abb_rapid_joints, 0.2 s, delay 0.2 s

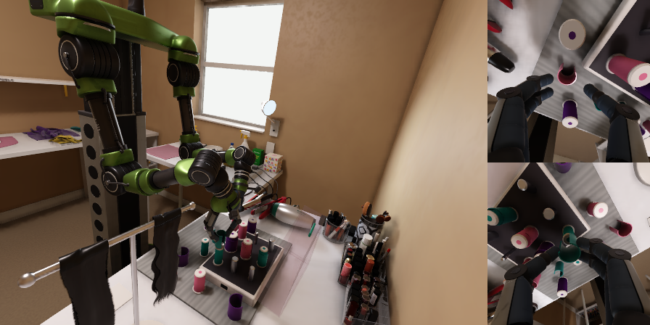R joints 2 12 105 -151 90 -44, 564 -183 157, -1 -2 -100, -64 -77 2, 24, tips 0 -21 145, 12 20 147, -12 19 146. L joints -15 8 101 32 -84 129, 516 46 100, 0 0 -100, 34 -94 0, 46, tips 0 32 146, 12 -31 147, -12 -31 147. Torso joints 616. Base. Camera 811 -703 593, -34 88 -32, 91 40 12
T_ROB_R: MoveAbsJ [1.5,12.5,104.8,-150.7,90.5,-44.3], vmax, fine, tool0;
T_ROB_R: g_MoveTo 23.6;
T_ROB_R: Set_thumb [0.0,-21.3,144.8];
T_ROB_R: Set_index [11.5,19.7,146.7];
T_ROB_R: Set_middle [-11.5,19.2,146.1];
T_ROB_L: MoveAbsJ [-14.8,7.7,100.8,32.1,-84.0,128.6], vmax, fine, tool0;
T_ROB_L: g_MoveTo 45.6;
T_ROB_L: Set_thumb [0.0,31.7,145.7];
T_ROB_L: Set_index [11.5,-31.0,147.0];
T_ROB_L: Set_middle [-11.5,-30.8,146.7];
Set_torso [616.0];
Set_base [0.0,0.0,0.0];

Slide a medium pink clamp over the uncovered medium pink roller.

T_ROB_R: MoveAbsJ [1.5,11.3,102.4,-150.7,87.4,-46.0], vmax, fine, tool0;
T_ROB_R: g_MoveTo 9.1;
T_ROB_R: Set_thumb [0.0,-13.5,142.7];
T_ROB_R: Set_index [11.5,12.8,144.7];
T_ROB_R: Set_middle [-11.5,13.5,144.3];
T_ROB_L: MoveAbsJ [-14.7,6.7,95.5,32.7,-78.7,125.1], vmax, fine, tool0;
T_ROB_L: g_MoveTo 44.3;
T_ROB_L: Set_thumb [0.0,29.3,145.7];
T_ROB_L: Set_index [11.5,-28.6,147.0];
T_ROB_L: Set_middle [-11.5,-28.9,146.7];
Set_base [-0.1,0.1,0.0];
